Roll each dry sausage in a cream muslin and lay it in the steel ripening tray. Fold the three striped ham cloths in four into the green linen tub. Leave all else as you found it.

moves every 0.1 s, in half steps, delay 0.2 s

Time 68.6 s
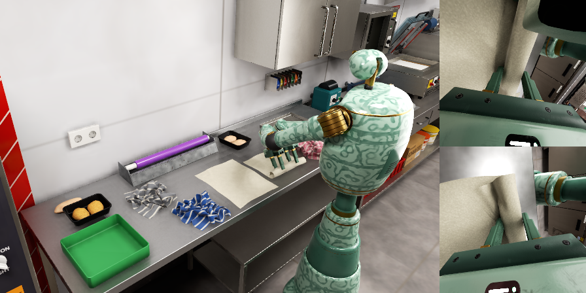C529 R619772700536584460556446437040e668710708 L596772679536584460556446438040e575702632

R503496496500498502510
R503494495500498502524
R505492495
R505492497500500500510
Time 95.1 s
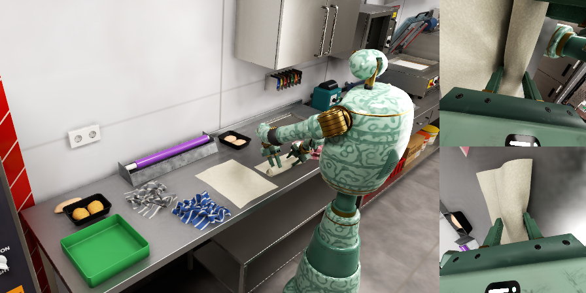C529 R614772704463583541556555438041e700724711 L592772683537584459556445438041e578699638

R500500500 L502498500500500500500
R500500500500500500497
hold
hold
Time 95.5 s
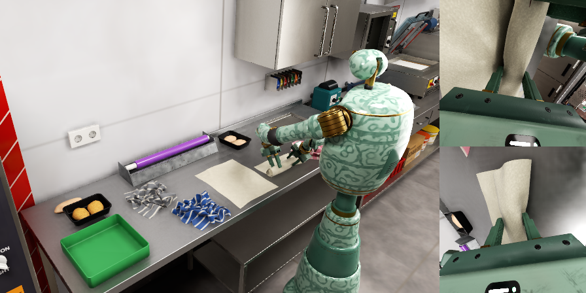C529 R614772704463583541556556439040e700724711 L592772683537583459556445438041e578699638

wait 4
R500502502 L503496496500502498517
R497502504 L503494495500502498529
R497502504502502502500 L506492493
R500500502502502500497 L503492495498500498504
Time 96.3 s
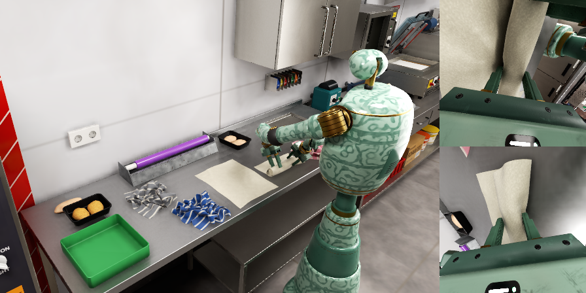C529 R614771704463583541556555439039e700724711 L593771683537583459556445438058e578699638

R500502500500500500500 L501494496
R500502500498500500500 L500494500500500500504
R502502500491500492497 L498494502505500505500
R502502498483500484500 L497492504512500511506
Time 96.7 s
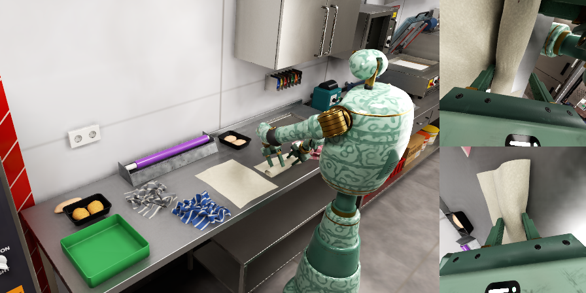C529 R614771705462583542555556439038e700724711 L593770682538583458555444438078e576698637

R500504498478500479500 L493488505519500516500
R500504498476500479500 L492482507523500519500
R503504496476500479500 L495482505524500521500
R503504496476500479500 L500488502522500521500
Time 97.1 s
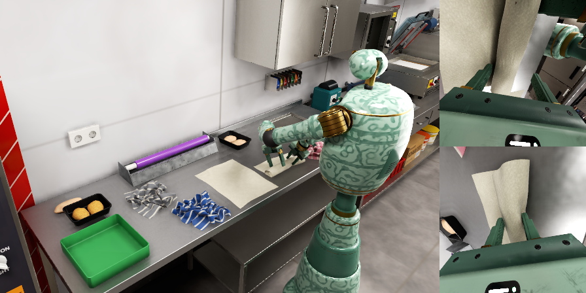C529 R614771705472591532560543433038e698723711 L592768683530590467560456433084e572698633

R503504496478498479500 L500494500522500521500
R503506496476498479497 L500500498524502521503
R503508496476500479500 L500502498524502521500
R505508497476500477500 L500502498524500521500
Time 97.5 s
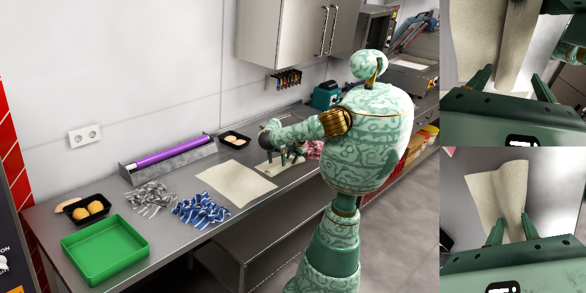C529 R614771705485597517565523428037e693722712 L592766684515597483565478427084e566697625

R505508495476500477500 L500500500524500521500
R505508495474498478500 L500500500524500521500
R505508497474498478500 L500500500524500523500
R505510497476500479500 L500500498524500523500
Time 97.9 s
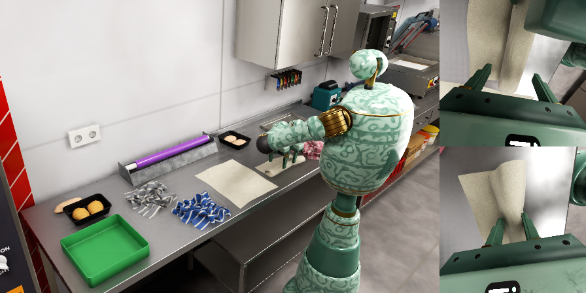C529 R614771704499600501567502425037e687719712 L592766684499600501566502425087e563698618

R505510497476500477500 L500500498524500521500
R505510497476500477500 L500500500524500521497
R505510497476500477500 L500504502524500521500
R505508497476500479500 L498508502524500523500
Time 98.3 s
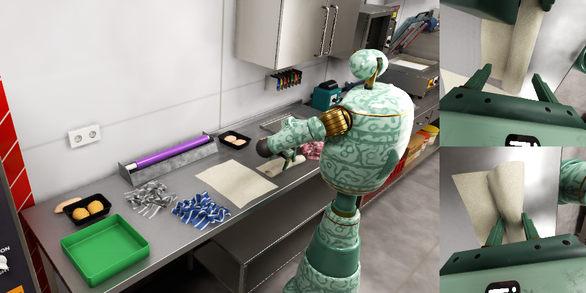C529 R614771704514598485565480427037e680715712 L592766683484597519564525428087e562701613

R505508497478500479500 L495516503524500523497
R505506497478498479500 L494520507524500521500
R505506497479498481500 L492518509519500516497
R505504497479500481500 L494514507512502511500
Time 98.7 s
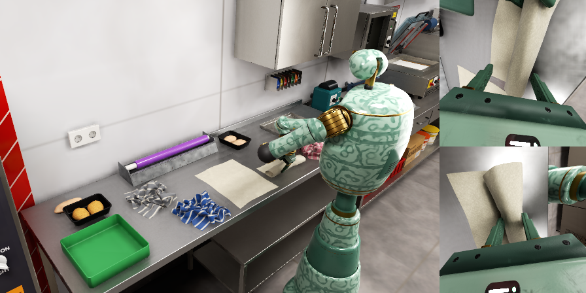C529 R614771704528591469560458432038e670710711 L591768684468588535559547434081e564705609

L497510504505500505497
R503504496495500495500 L502508498502500502500
L505506495500500500497
L508504493
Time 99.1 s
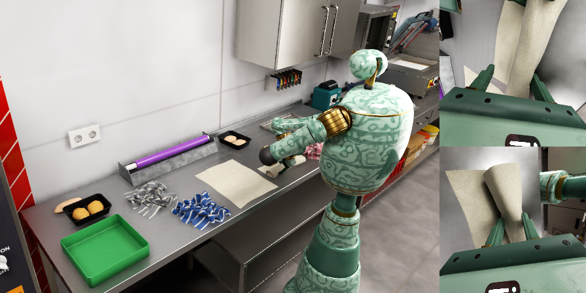C529 R614771704537583459555445438037e660704707 L590771685463583541555556438075e566708607

L503504495500500500497
hold
L500502498500500500497
hold
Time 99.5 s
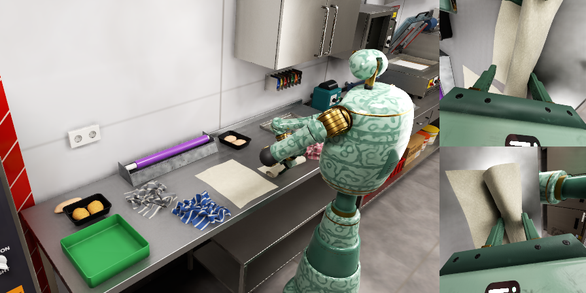C529 R614771704537583458555444438037e659703706 L591771685463583542555556438068e566709607

L500500500500500500497
hold
L500500500500500500497
hold
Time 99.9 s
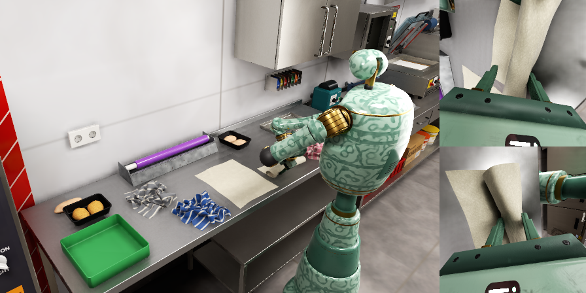C529 R614771704537583458555444438037e659703706 L591772684463583542555556438062e566709607

L498498500500500500497
hold
L500498502500500500497
hold
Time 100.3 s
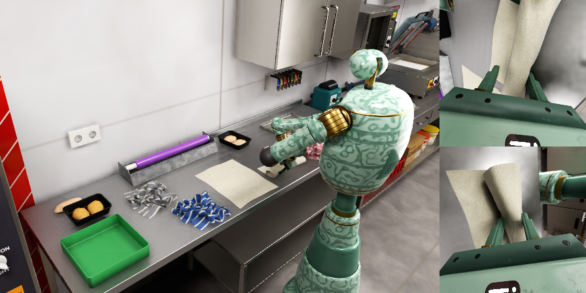C529 R614771704537583458555444438037e659703706 L591772684463583542555556438056e566709607

L500498502500500500497
hold
L500498502502500502497
hold
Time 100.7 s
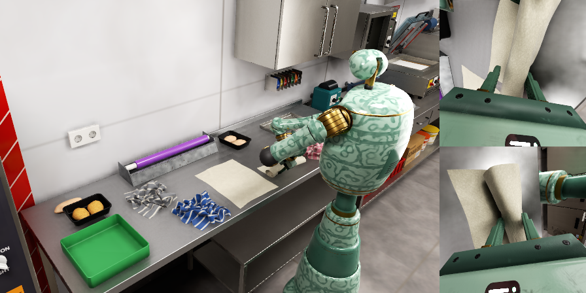C529 R614771704537583458555444438037e659703706 L591772684463583541555555438051e566709607

L500498500500500500497
hold
L500498502500500500497
hold
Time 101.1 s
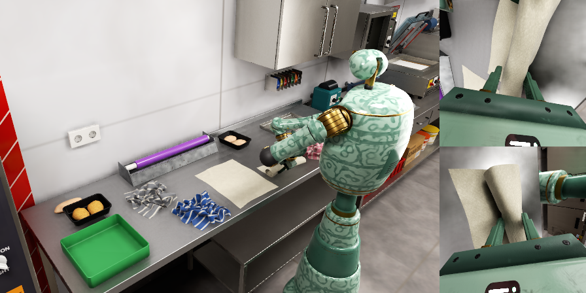C529 R614771704537583458554444437038e659703706 L591772684463583541555555437046e567709607

L500498500502500500497
hold
L500498502502500500497
L500498502500498500500
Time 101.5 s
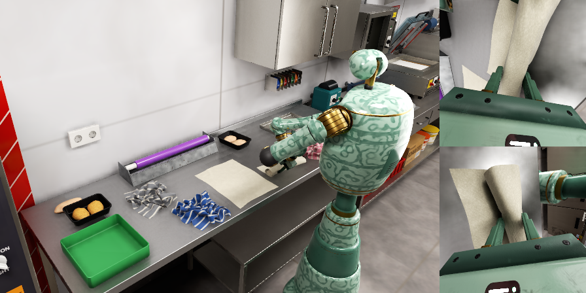C529 R614771704537583458554444437038e659703706 L591772684463583541555556437042e566709607

hold
hold
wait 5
R508504493500496502520 L499498504
R510504490498496502532 L497498505504498499500
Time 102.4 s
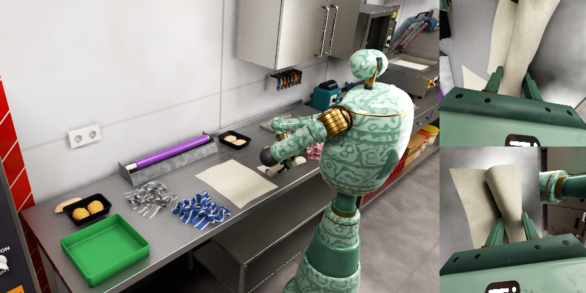C529 R614771704537583458554444437038e659703706 L591772684463583541555555437042e567709607

R510500490 L499498504502498498497
R508496493500498500505
hold
R502496498500500502503
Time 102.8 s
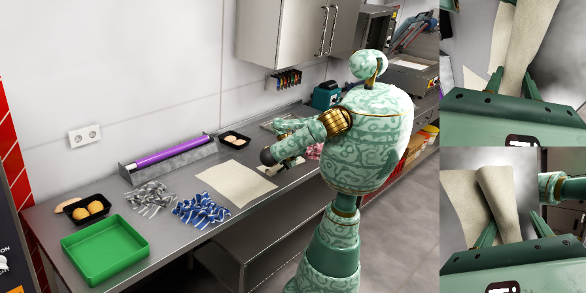C529 R615771703537583459556444439070e662705707 L591772685463583542555556438040e566709607

R500494500503500505500 L500498500493498492500
R497492504510500510506 L500500498483498484500
R493486505517500516500 L502498500479500481500e488478520
R494480509523500519500 L502498498478500479497
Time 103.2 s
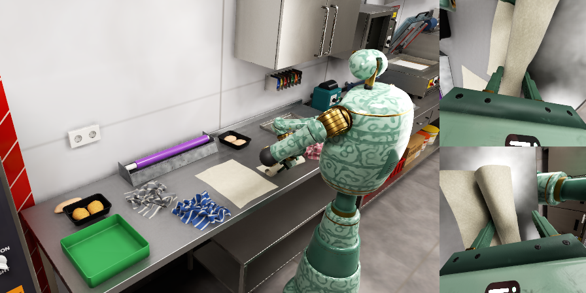C529 R616770703536584460557446438078e664707708 L591772685465584540557554437040e566708607

R497482505524500521500 L502498498478500479500
R498488502524500521500 L502498498477500481500
R500496500524500521500 L502498498477500481500
R500498500524500523503 L502498498478500479500
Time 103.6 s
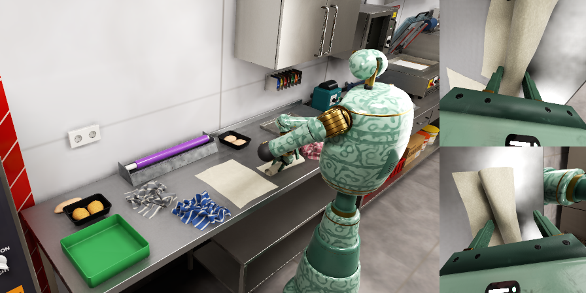C529 R615767704527592471562461432084e673711713 L591772685476593528563537431040e564704611

R502502498524500523500 L502498500480500479500
R500500498524500521500 L502498500479500481500
R500500500524500521500 L502498498477500481500
R500500500524500521500 L500498498478500479500
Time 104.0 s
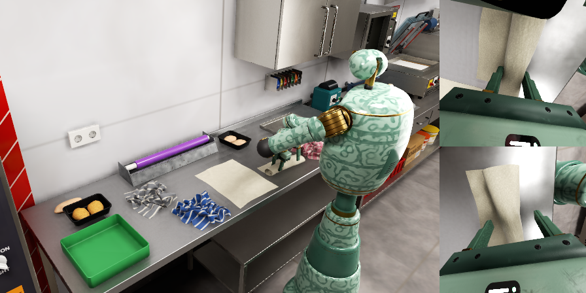C529 R614767704509599491567487427087e682715714 L591772685491599510567514427040e564701615

R500500500524500521500e535520491 L500496500480500479500
R500500500524500521500 L500498500479500481500
R502500498524500521500 L502498500479500481500
R502500498524500521497 L502498500477500481500
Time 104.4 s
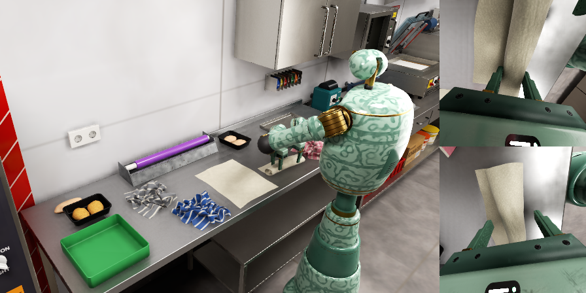C529 R614767704495600506568508427087e689719713 L591772684504600496567494426040e565699621

R500502500524500523500 L502498500478500479500
R498506502524500523497 L500498498478500479500
R497514505524500521500 L500498498479500481500
R494520507524500521497 L500498498479500481500
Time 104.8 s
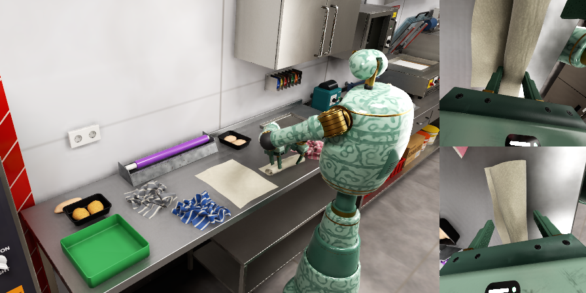C529 R614767704477594525564534431084e695722712 L591772684520596478564471429040e568699627

R494518507519500516500 L500498500479500481500
R494514507512500511497 L500496500479500481500
R498508502 L502496500
R503506496502500502497 L502498500495500497500
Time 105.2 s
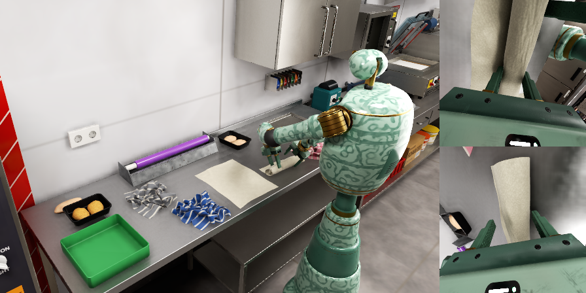C529 R613770705466586539558552437078e699723711 L591772684532588466559453434040e575698636

R506506493
R506506493500500500497
R506508493
R503506495500500500497
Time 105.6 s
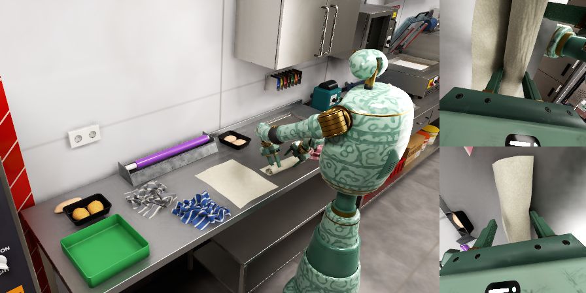C529 R613771706462582542556557439071e700724711 L592771684537583459556444439040e579698640

hold
R502504498498500498497
R502504498498500498500
R500502500500500500497
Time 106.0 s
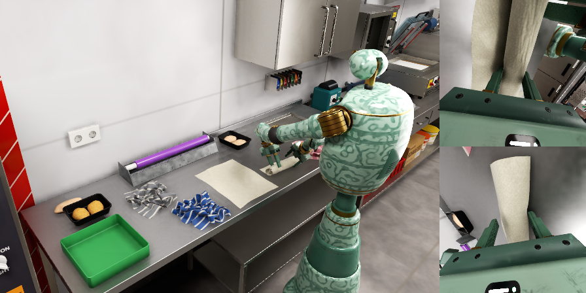C529 R614772705462582542556557440064e700724711 L592771684537583459556444439040e579698640

hold
R500500500500500500497
hold
R500498500500500500497
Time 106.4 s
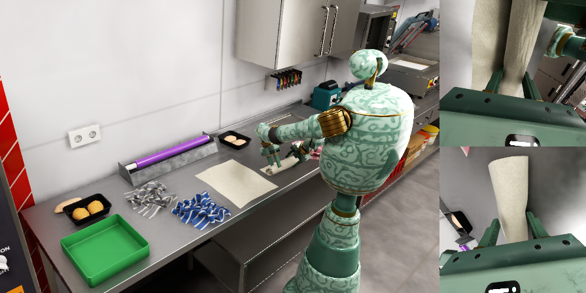C529 R614772705462583542556556439057e700724711 L592771684537583459556444439040e579698640

hold
R500498500500500500497
hold
R500500498500500500497
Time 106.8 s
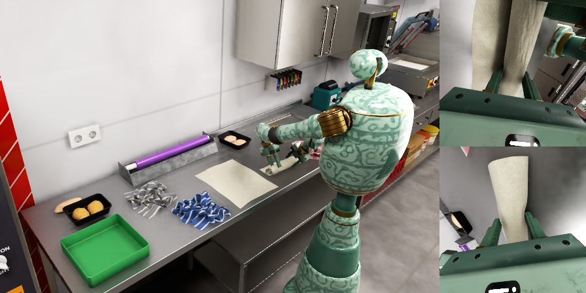C529 R614772705463583542556556439051e700724711 L592771684537583459556444439040e579698640

hold
R500500498500500500497
hold
R500500500500500500497
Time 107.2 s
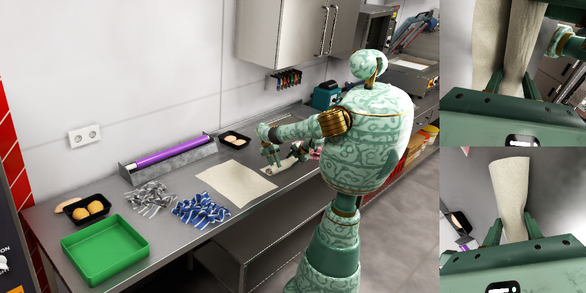C529 R614772705463583542556556439046e700724711 L592771684537583459556444439040e579698640

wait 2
R502500498
hold
R500500498500500500497
R500502500
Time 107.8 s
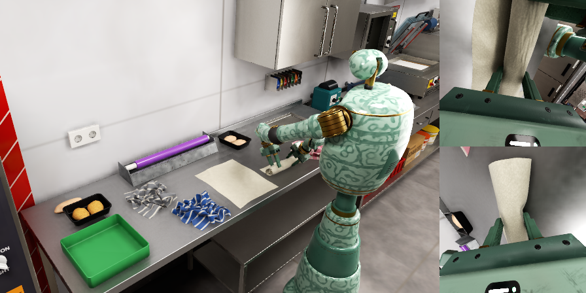C529 R614772705463583542556556439043e700724711 L592772684537583459556444439040e579698640

R500502500500498498497 L500498500
hold
hold
R500500502498500500500 L500496498500500498518
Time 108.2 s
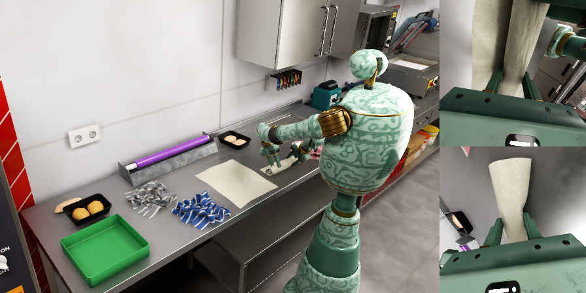C529 R614772705463583542556556439042e700724711 L592772684537583459556444439040e579698640

R500500502498502502500 L503492495500502498530
R500500502500502500497 L504490493
R500500502500500500500 L503492495500500500504
R500500502500500500497 L503494496
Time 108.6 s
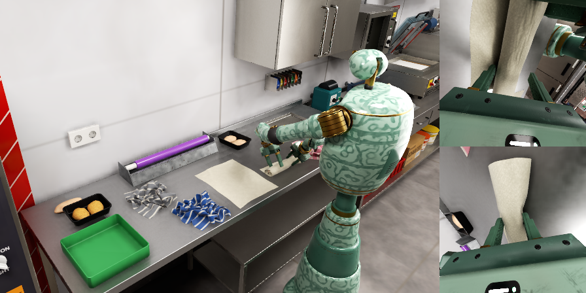C529 R613772705462583541556556438041e700724711 L592771684538583459555444438070e578698639

R500502502498500500500 L500496498500500500504
R500502500491500492500 L500494502505500505500
R500502500483500484500 L497492504512500511506
R500504500478500479497 L495486505517500516500
